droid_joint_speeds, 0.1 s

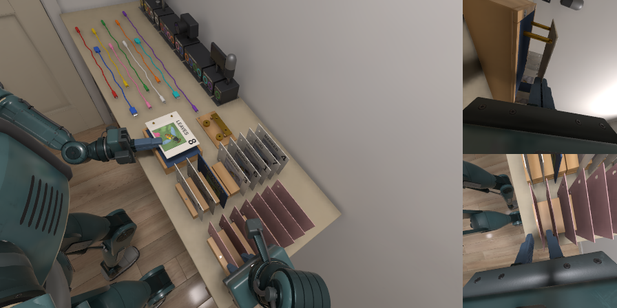R joints 84 86 -100 132 -88 63 -41, 311 -268 141, 3 33 -94, 99 -12 -1, 26. L joints 1 53 -66 118 86 45 -145, 357 122 85, 89 -46 2, 1 5 100, 1. Torso joints 433. Base. Camera 209 -249 665, 43 31 -85, 74 -65 14

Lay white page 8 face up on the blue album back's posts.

[-0.12, -0.04, -0.07, -0.04, -0.12, -0.14, 0.00, 0.76, 0.00, -0.06, -0.03, -0.15, -0.13, 0.03, 0.13, 1.00, 0.000, 0.000, 0.000, 0.00]
